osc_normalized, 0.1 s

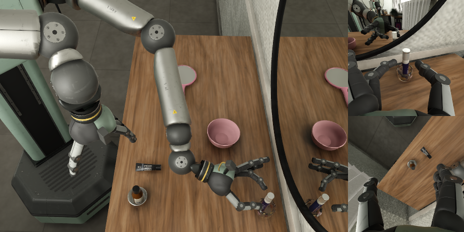R 559 26 1032, 0 0 -100, 0 100 0, 126, tips 0 -75 145, 23 74 147, 0 74 147, -23 74 147. L 861 296 840, 89 42 -18, 42 -91 -3, 40, tips 0 29 145, 23 -102 129, 0 -28 147, -23 -103 129. Camera 925 -91 1639, -43 41 -81, 69 73 0

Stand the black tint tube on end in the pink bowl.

[0.000, 0.000, 0.000, 0.000, 0.000, 0.000, -1.00, 0.000, 0.000, 0.000, 0.000, 0.000, 0.000, 0.000, 0.000, 0.000, 0.000, 0.000, 0.000, -0.039, -0.017, 0.054, 0.000, 0.000, 0.000, 0.37, 0.000, 0.000, 0.000, 0.000, 0.000, 0.000, 0.000, 0.000, 0.000, 0.000, 0.000, 0.000]
